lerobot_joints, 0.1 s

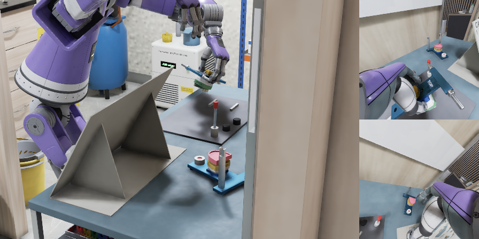R joints 152 48 -103 125 91 -111 122, 411 -213 360, 0 1 -100, 58 -82 0, 72, tips 15 3 125, 24 90 126, 7 90 125, -10 40 66. L joints 85 35 -68 107 77 -64 33, 443 -24 153, -35 -24 -91, -74 66 11, 38, tips 14 -21 124, 23 -74 125, 7 -74 126, -10 -43 56. Torso joints 468. Base. Camera 647 -1857 798, -15 90 -40, 99 16 0
{"right_j1.pos": 152.0, "right_j2.pos": 48.1, "right_j3.pos": -103.3, "right_j4.pos": 124.5, "right_j5.pos": 91.0, "right_j6.pos": -111.3, "right_j7.pos": 122.2, "right_grip.pos": 75, "right_thumb_x.pos": 15.3, "right_thumb_y.pos": 3.1, "right_thumb_z.pos": 124.9, "right_index_x.pos": 23.7, "right_index_y.pos": 89.9, "right_index_z.pos": 125.7, "right_middle_x.pos": 6.7, "right_middle_y.pos": 89.7, "right_middle_z.pos": 125.3, "right_ring_x.pos": -10.1, "right_ring_y.pos": 40.4, "right_ring_z.pos": 65.9, "left_j1.pos": 85.3, "left_j2.pos": 35.0, "left_j3.pos": -67.9, "left_j4.pos": 106.8, "left_j5.pos": 76.8, "left_j6.pos": -64.5, "left_j7.pos": 32.8, "left_grip.pos": 40, "left_thumb_x.pos": 14.0, "left_thumb_y.pos": -20.7, "left_thumb_z.pos": 124.1, "left_index_x.pos": 23.3, "left_index_y.pos": -73.8, "left_index_z.pos": 125.3, "left_middle_x.pos": 6.6, "left_middle_y.pos": -74.1, "left_middle_z.pos": 125.8, "left_ring_x.pos": -10.2, "left_ring_y.pos": -42.6, "left_ring_z.pos": 55.9, "t1.pos": 468.1, "forward.pos": 0.0, "left.pos": 0.0, "turn_left.pos": 0.0}

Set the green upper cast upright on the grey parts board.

{"right_j1.pos": 152.0, "right_j2.pos": 48.2, "right_j3.pos": -103.3, "right_j4.pos": 124.6, "right_j5.pos": 91.0, "right_j6.pos": -111.3, "right_j7.pos": 122.3, "right_grip.pos": 75, "right_thumb_x.pos": 15.3, "right_thumb_y.pos": 3.2, "right_thumb_z.pos": 124.9, "right_index_x.pos": 23.7, "right_index_y.pos": 89.7, "right_index_z.pos": 125.7, "right_middle_x.pos": 6.8, "right_middle_y.pos": 89.6, "right_middle_z.pos": 125.3, "right_ring_x.pos": -10.1, "right_ring_y.pos": 40.4, "right_ring_z.pos": 65.6, "left_j1.pos": 86.1, "left_j2.pos": 33.9, "left_j3.pos": -71.4, "left_j4.pos": 110.5, "left_j5.pos": 68.5, "left_j6.pos": -64.4, "left_j7.pos": 27.8, "left_grip.pos": 24, "left_thumb_x.pos": 19.0, "left_thumb_y.pos": -50.7, "left_thumb_z.pos": 115.1, "left_index_x.pos": 21.7, "left_index_y.pos": -57.7, "left_index_z.pos": 121.5, "left_middle_x.pos": 6.0, "left_middle_y.pos": -55.7, "left_middle_z.pos": 119.5, "left_ring_x.pos": -10.2, "left_ring_y.pos": -43.6, "left_ring_z.pos": 55.9, "t1.pos": 468.1, "forward.pos": 0.0, "left.pos": 0.1, "turn_left.pos": 0.0}
